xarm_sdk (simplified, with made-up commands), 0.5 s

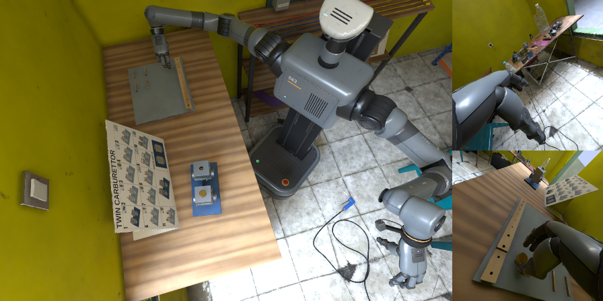R 226 -717 64, 0 0 -100, 69 72 0, 37, tips 17 20 124, 26 73 125, 6 74 125, -13 40 67. L 423 508 239, 1 0 -100, -64 -77 0, 96, tips 17 13 122, 29 -106 123, 6 -107 125, -18 -107 121. Base. Camera 710 148 1064, -27 -28 -92, -65 76 -3
right.set_servo_cartesian([226.0, -717.2, 64.0, 179.9, -0.1, 136.1])
right.set_gripper_position(325)
right.move_thumb(16.9, 20.4, 123.6)
right.move_index(25.9, 73.3, 124.8)
right.move_middle(5.6, 73.9, 124.8)
right.move_ring(-13.1, 39.9, 66.6)
left.set_servo_cartesian([423.4, 508.0, 238.6, -179.9, -0.4, -39.7])
left.set_gripper_position(850)
left.move_thumb(16.9, 12.6, 122.0)
left.move_index(29.1, -106.0, 123.5)
left.move_middle(5.6, -106.9, 124.6)
left.move_ring(-18.0, -107.0, 121.0)
base.move(0.0, 0.0, 0.0)

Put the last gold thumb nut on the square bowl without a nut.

right.set_servo_cartesian([229.4, -717.4, 44.5, 179.9, -0.1, 136.1])
right.move_thumb(17.0, 20.3, 123.6)
right.move_index(25.8, 73.3, 124.8)
right.move_ring(-13.2, 39.9, 66.7)
base.move(-0.1, 0.0, 0.0)
